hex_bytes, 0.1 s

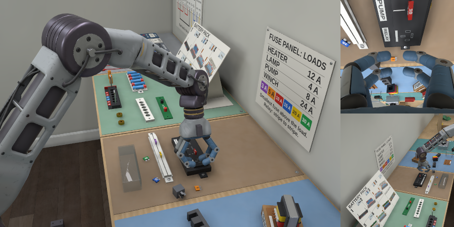R 79 628 734, 8 94 -32, 97 0 23, 20, tips 19 -18 131, 18 18 131, -18 18 131, -18 -18 131. Base. Camera 681, 0 52 85, 100 1 0

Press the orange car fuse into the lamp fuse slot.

7AC7D98328F677DA30D6B800800800800800800800800800800800800800800800
